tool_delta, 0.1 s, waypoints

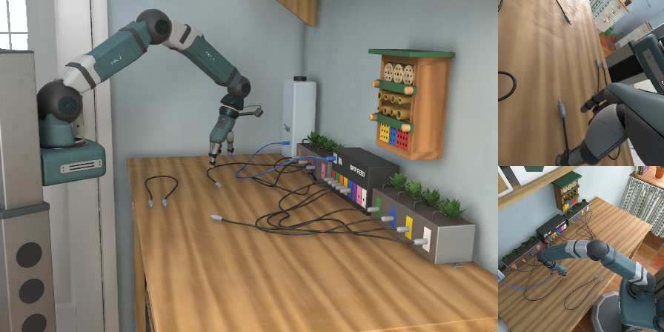R -82 400 1837, 0 97 25, -57 20 -80, 52, tips 15 1 124, 15 92 126, 6 43 74. Base. Camera 479, 0 22 97, 100 -2 0

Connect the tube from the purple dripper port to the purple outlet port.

R500511511500500500494t501505497i500493492m500500500 B500500500
